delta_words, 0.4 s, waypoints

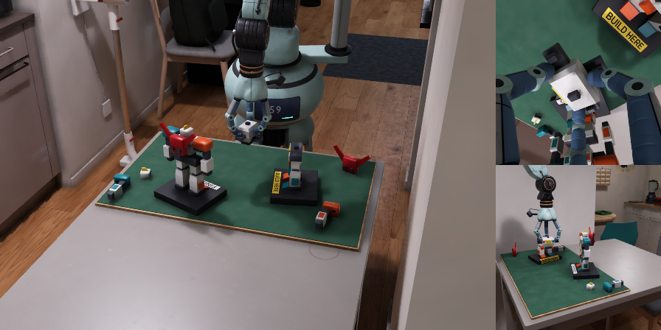R 2 685 1380, -3 100 1, 0 1 -100, 49, tips 0 -38 146, 17 10 145, -34 20 146. Base. Camera 1603, 0 50 86, 100 0 0

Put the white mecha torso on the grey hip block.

R right 95 up 32 near 47 tipaway 1 ccw 19 close 15t500508498i493496497m510494498 B500500500
